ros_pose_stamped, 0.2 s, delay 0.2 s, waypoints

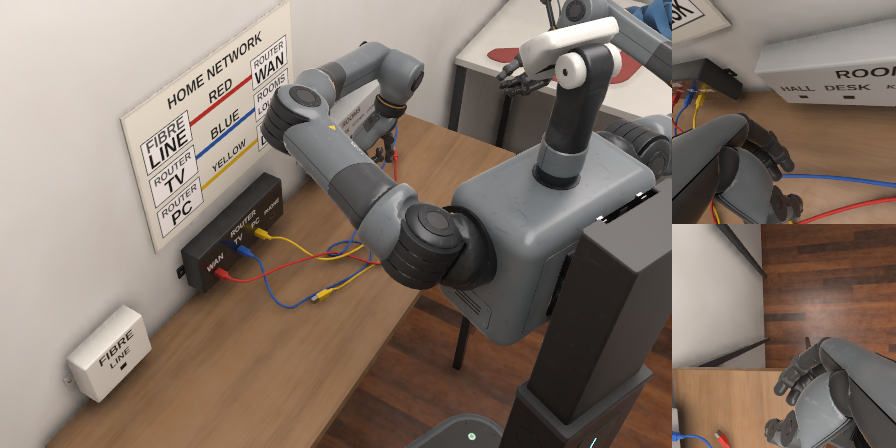R 488 -384 170, 35 82 -46, 0 -49 -87, 25, tips 17 26 123, 25 68 125, 6 67 124, -13 40 67. L 500 -37 94, -16 -29 -94, -31 -89 33, 25, tips 17 -26 124, 25 -67 125, 6 -68 125, -13 -40 67. Base. Camera -404 712 1077, 58 -41 -71, -57 -82 0
right_pose: {position: {x: 0.4884, y: -0.3841, z: 0.1704}, orientation: {x: -0.850, y: 0.090, z: -0.153, w: 0.496}}
right_gripper: {position: 0.0253}
right_thumb: {thumb_x: 0.0169, thumb_y: 0.0257, thumb_z: 0.1234}
right_index: {index_x: 0.0254, index_y: 0.0679, index_z: 0.1247}
right_middle: {middle_x: 0.0056, middle_y: 0.0672, middle_z: 0.1244}
right_ring: {ring_x: -0.0131, ring_y: 0.0404, ring_z: 0.0666}
left_pose: {position: {x: 0.5003, y: -0.0375, z: 0.0940}, orientation: {x: 0.971, y: -0.170, z: -0.055, w: 0.159}}
left_gripper: {position: 0.0245}
left_thumb: {thumb_x: 0.0166, thumb_y: -0.0263, thumb_z: 0.1237}
left_index: {index_x: 0.0254, index_y: -0.0672, index_z: 0.1245}
left_middle: {middle_x: 0.0056, middle_y: -0.0675, middle_z: 0.1245}
left_ring: {ring_x: -0.0131, ring_y: -0.0402, ring_z: 0.0666}
base: {forward: 0.0000, left: 0.0000, turn_left: 0.000}

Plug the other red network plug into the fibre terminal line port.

right_pose: {position: {x: 0.4884, y: -0.3839, z: 0.1710}, orientation: {x: -0.850, y: 0.090, z: -0.153, w: 0.497}}
right_gripper: {position: 0.0257}
right_thumb: {thumb_x: 0.0167, thumb_y: 0.0253, thumb_z: 0.1232}
right_index: {index_x: 0.0252, index_y: 0.0680, index_z: 0.1242}
right_middle: {middle_x: 0.0056, middle_y: 0.0671, middle_z: 0.1244}
right_ring: {ring_x: -0.0134, ring_y: 0.0400, ring_z: 0.0658}
left_pose: {position: {x: 0.5175, y: -0.0799, z: 0.0905}, orientation: {x: 0.974, y: -0.196, z: 0.007, w: 0.111}}
left_gripper: {position: 0.0258}
left_thumb: {thumb_x: 0.0167, thumb_y: -0.0258, thumb_z: 0.1237}
left_index: {index_x: 0.0254, index_y: -0.0671, index_z: 0.1246}
left_middle: {middle_x: 0.0056, middle_y: -0.0680, middle_z: 0.1245}
left_ring: {ring_x: -0.0132, ring_y: -0.0402, ring_z: 0.0658}
